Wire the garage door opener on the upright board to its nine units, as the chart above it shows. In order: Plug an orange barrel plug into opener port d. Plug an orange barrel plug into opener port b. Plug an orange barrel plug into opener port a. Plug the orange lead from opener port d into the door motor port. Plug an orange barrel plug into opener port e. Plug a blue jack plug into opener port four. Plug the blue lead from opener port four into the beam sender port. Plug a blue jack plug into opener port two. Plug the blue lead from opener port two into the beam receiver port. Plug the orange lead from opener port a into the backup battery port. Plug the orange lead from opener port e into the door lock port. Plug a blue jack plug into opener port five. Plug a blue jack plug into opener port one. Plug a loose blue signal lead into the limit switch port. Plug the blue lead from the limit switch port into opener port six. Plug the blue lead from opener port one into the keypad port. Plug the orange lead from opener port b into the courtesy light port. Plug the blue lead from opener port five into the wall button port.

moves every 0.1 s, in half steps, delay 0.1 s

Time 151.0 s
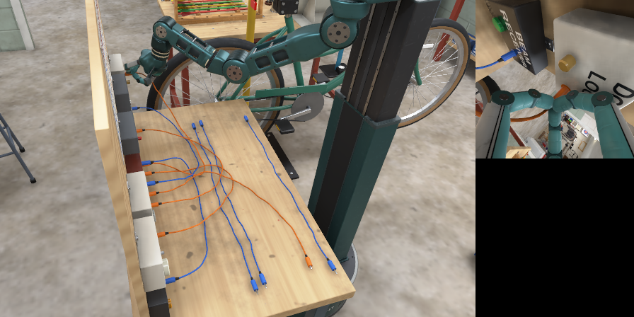C541 R412681569424559528450420533001t500490636i505503632m491505636e506655541

R497500499
R503500501
R507500501t500510493i492496494
R509500500
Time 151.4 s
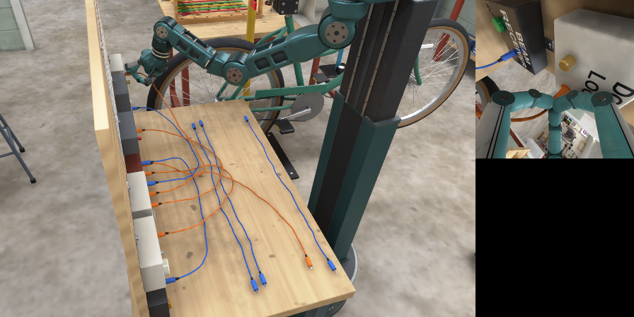C541 R412680569423558527451419532001t500490636i505503633m491505637e507656542

Rt500508495i495497497m510494493
Rt500509494i494497495m511494491
Rt500510493i493496494m512493490
R505500502500502500500i492495494m513493489
Rt500506495i496498496m509495492
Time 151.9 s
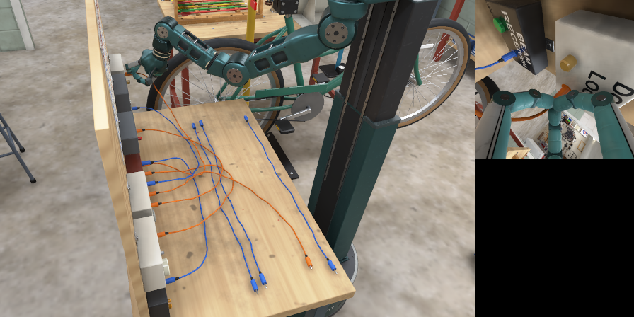C541 R412681569423558527451419532001t500490637i505503634m491505637e507657541

Rt500499498i503502500m501499497
Rt500494499i508505502m496503499
Rt500493500i508505503m494503500
hold
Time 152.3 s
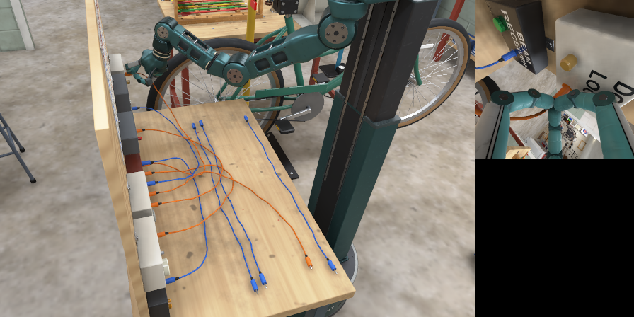C541 R413681570423558528451419533005t500488636i508505634m491505636e507657542

hold
hold
Rt500501500
hold
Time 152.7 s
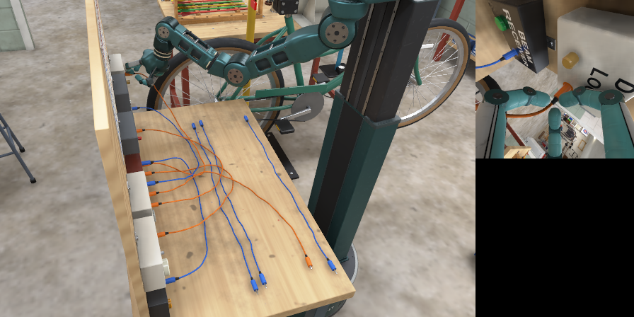C541 R413681570423558528451419533016t500483636i514508636m485508637e507657542

Rm501500500
R506494504
R513492509499502503500
R523496516499506507500
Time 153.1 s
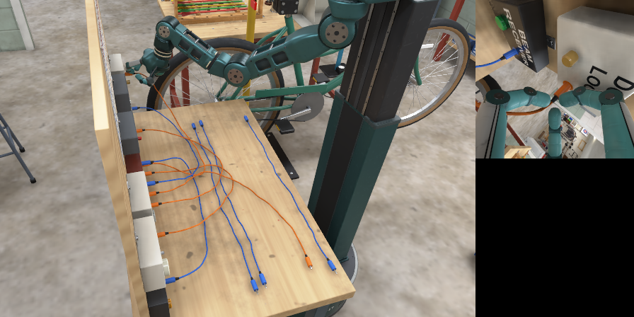C541 R414680570423558528451419533015t500484636i514508636m486508637e507657542

R534502519497512508500
R547510524495518507500
R559522529492524506500t500499500
R568534531490528507500
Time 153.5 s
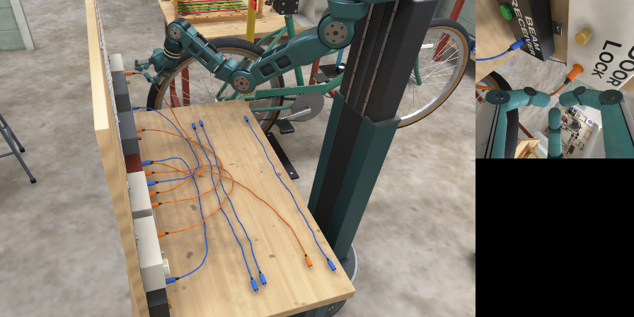C541 R422681575424554535460418540015t500484636i514508636m486508637e513664543

R577540530488532508500
R581542525486532509500
R580542519486532507500
R580542515485532505500t500501500
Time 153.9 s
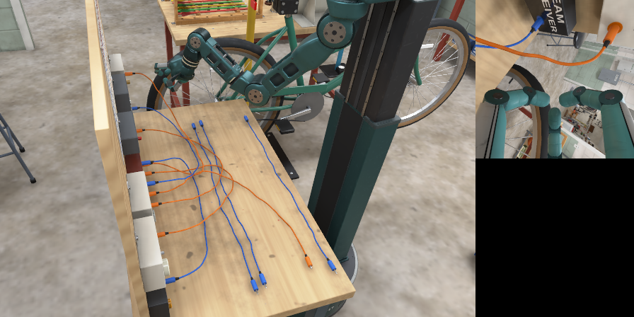C541 R440690582430554547476421556016t500483636i514508636m486508637e526676542

R581542512485532505500
R581542507485532505500
R581540503485532505500
R582540500485532505500
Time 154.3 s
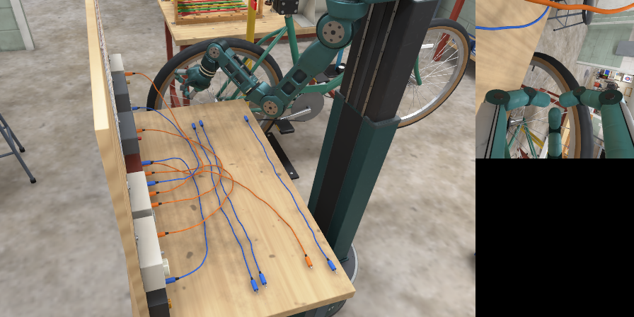C541 R458699584441558556494428569015t500484636i514508636m486508637e540685539

R583538498485532505500
R583534493484532503500
R583532489484532503500
R582532485482530504500
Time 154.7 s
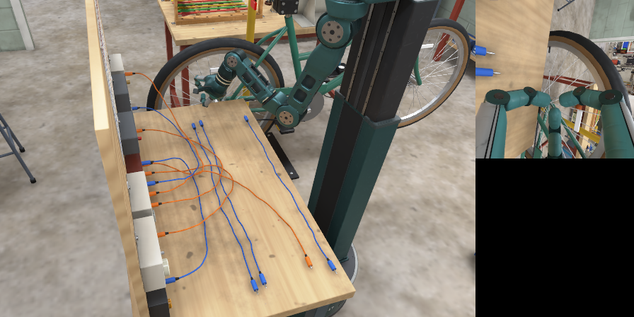C541 R477707584453563561514437576015t500484636i514508636m486508637e554691533

R580530481482530504500
R578526478484532503500
R577526476484532503500
R576524472483530506500
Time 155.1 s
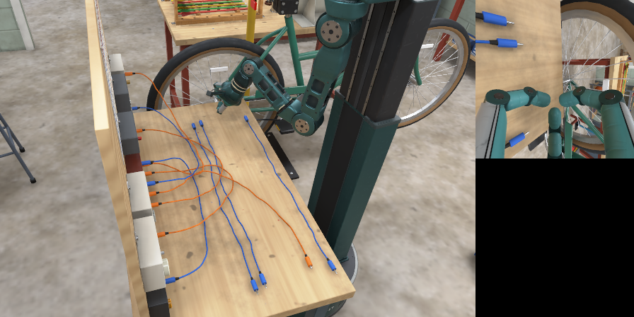C541 R495714580466571562535448578015t500484636i514508636m486508637e568694526

R575522471482530504500
R571518468482530504500
R568518467482530504500
R566518466483530506500
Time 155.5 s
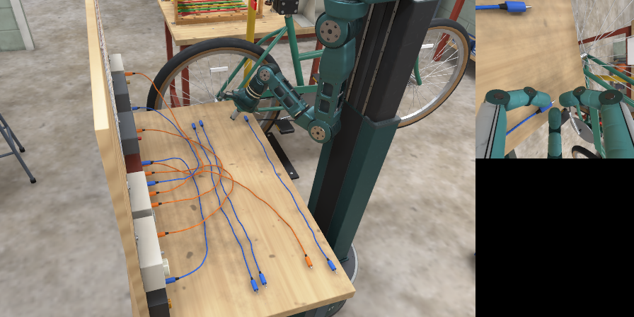C541 R511718573477578558554460574015t500484636i514508636m486508637e580694517

R560518467483528506500
R544518476487524506500
R528516489492518506500
R513510496
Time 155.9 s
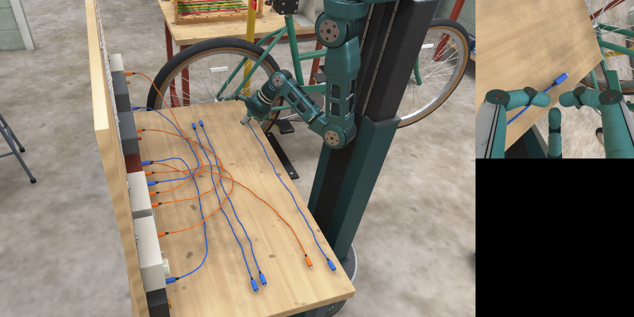C541 R523722567484583553570471566015t500484636i514508636m486508637e590692508

hold
hold
hold
R492508515500502500500
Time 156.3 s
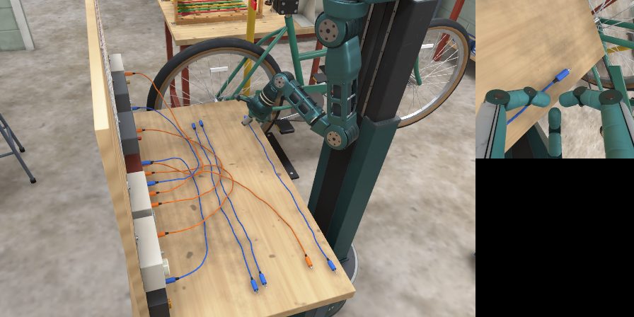C541 R524723567484584553571473565015t500484636i514508636m486508637e592691506

R482516531
R479520535500504500500
R482522531
R488522521500502500500
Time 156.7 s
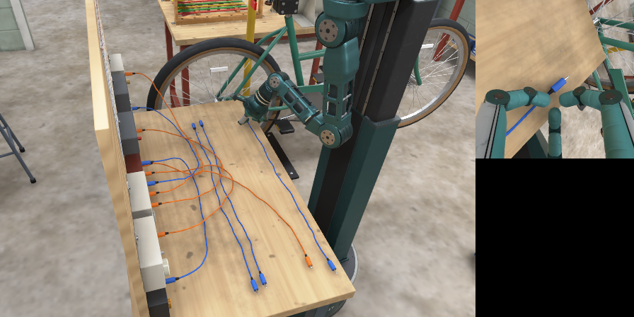C541 R521727573486584553573473563015t500484636i514508636m486508637e588692509

R493522512500502500500
R496518506
R499514503t500503500i498499500m503498500
R498510501t500505500i496498500m505497500
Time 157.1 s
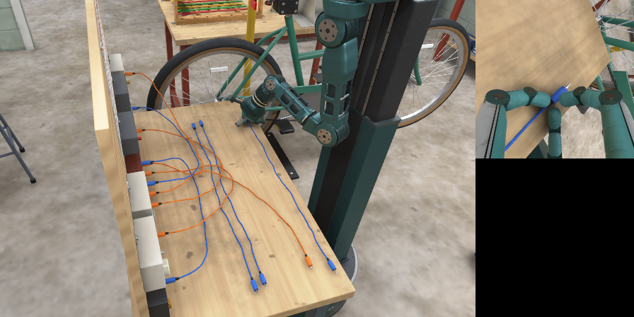C541 R519731575486584553573473562015t500484636i514508636m486508637e586693511

R500506500i496497500
R500504500t500505500i496497500m505497500
Rt500504500i501500500m501500499
R500506500t500503497i496498497m505497496
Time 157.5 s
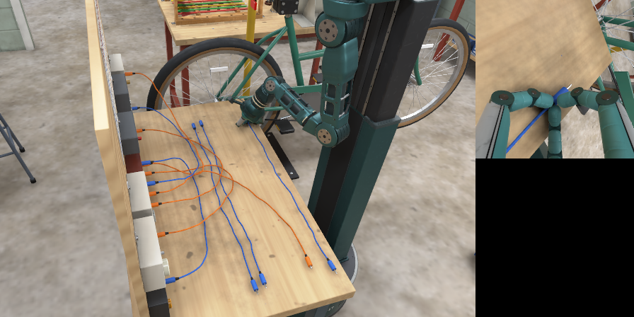C541 R519732575486584553573473562007t500489637i511506637m490506638e586693510

Ri495497496
R501506502
R500504500i497498499
R502498499i499499501
